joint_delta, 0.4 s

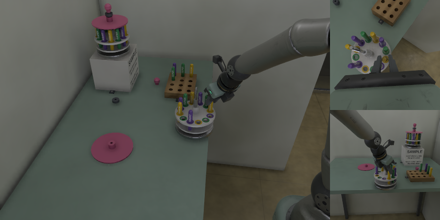R joints 47 9 -4 124 4 17 -4, 352 -386 124, 32 -39 -87, -77 -64 0, 19. Torso joints 463. Base. Camera 378 486 767, 13 -77 -62, -99 -15 -2

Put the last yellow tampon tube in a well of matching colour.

R495482495486493531507500
